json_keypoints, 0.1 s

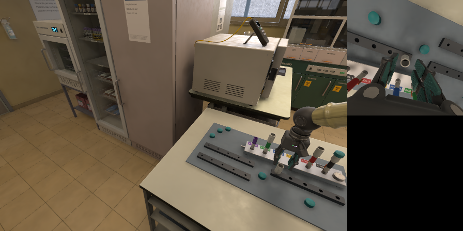R 674 -407 105, 1 0 -100, 37 93 0, 44. Base. Camera 139 10 672, 82 11 -56, 13 -99 0
{"arm": {"points": [673.3, -407.2, 225.2, 662.4, -436.9, 105.2, 686.2, -377.8, 105.3]}, "base": [0.0, 0.0, 0.000]}

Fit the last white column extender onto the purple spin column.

{"arm": {"points": [673.4, -406.7, 220.8, 662.4, -436.4, 100.7, 686.3, -377.4, 100.8]}}
